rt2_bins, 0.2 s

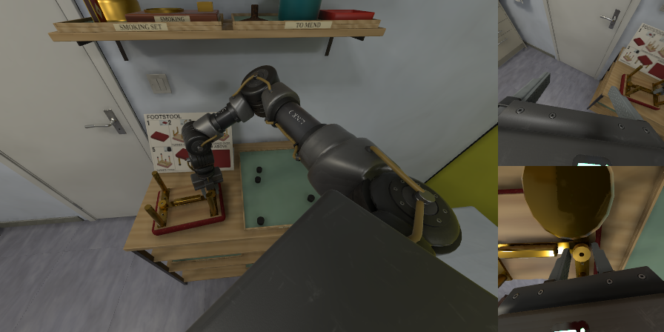R 523 -198 901, -1 1 -100, -28 -96 -1, 40. L 473 393 1266, 79 -17 -59, -27 -96 -9, 110. Base. Head -41 46. Camera 111 -52 1488, 52 -45 -72, -66 -76 0

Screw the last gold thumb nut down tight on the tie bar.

0 128 128 128 128 128 212 163 128 128 128 128 128 128 0 128 128 128 128 128
